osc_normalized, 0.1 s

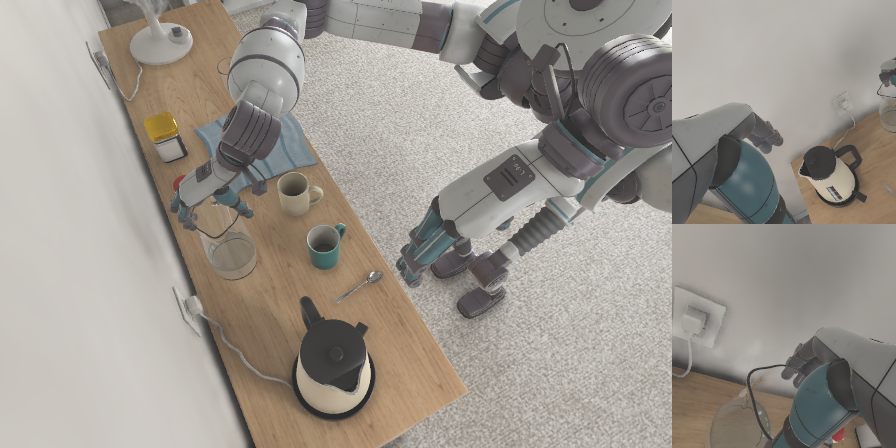R 870 -133 203, -1 -1 -100, 96 -29 -1, 98, tips 21 -9 153, 30 111 155, 6 110 155. L 611 258 512, 0 0 -100, -100 0 0, 119, tips 21 14 152, 30 -130 154, 6 -130 154. Camera 870 424 1011, -23 -45 -86, -89 46 0

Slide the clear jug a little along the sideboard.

[-0.042, -0.033, 0.013, -0.002, -0.001, 0.141, -0.40, 0.000, 0.000, 0.000, 0.000, 0.000, 0.000, 0.000, 0.000, 0.000, 0.000, 0.000, 0.000, 0.000, 0.000, 0.000, -1.00, 0.000, 0.000, 0.000, 0.000, 0.000, 0.000, 0.000, 0.000, 0.000]
